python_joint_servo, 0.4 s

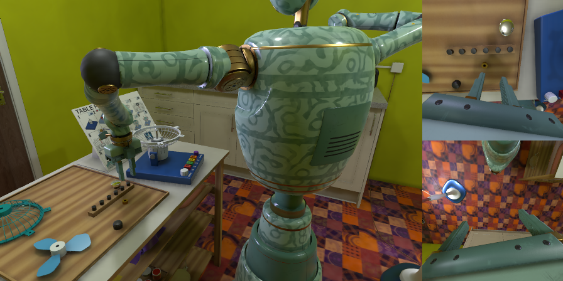R joints 50 117 -25 136 -96 111 -151, 234 -399 402, 0 0 -100, 57 82 1, 110. L joints 51 98 -83 113 98 -63 -123, 264 506 109, 0 -2 -100, 38 -93 1, 34. Torso joints 397. Base. Camera -585 618 573, 82 -42 -38, -46 -89 0
right.servo_j([0.865, 2.050, -0.443, 2.381, -1.678, 1.930, -2.633])
right.gripper.move(0.110)
left.servo_j([0.885, 1.719, -1.457, 1.977, 1.709, -1.097, -2.145])
left.gripper.move(0.034)
torso.move(0.397)
base.move(0.000, 0.000, 0.000)

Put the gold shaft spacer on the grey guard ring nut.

right.servo_j([0.866, 2.052, -0.445, 2.382, -1.678, 1.930, -2.634])
left.servo_j([0.820, 1.666, -1.537, 1.859, 1.632, -0.926, -2.193])
